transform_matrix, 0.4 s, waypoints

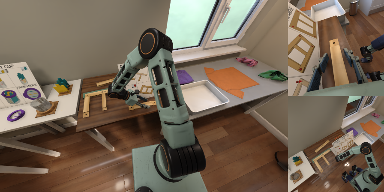R 421 37 31, 6 -72 -69, -100 -9 0, 60. Base. Camera -4 123 644, 63 -10 -77, -16 -99 0
matrix: 0.064 -0.996 0.061 0.421 -0.688 -0.088 -0.720 0.037 0.723 0.004 -0.691 0.031; gripper: 0.060
base: 0.000 0.000 0.000

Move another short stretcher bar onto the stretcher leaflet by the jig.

matrix: 0.063 -0.996 0.062 0.422 -0.695 -0.088 -0.714 0.036 0.717 0.002 -0.697 0.027
base: 0.000 0.000 -0.001
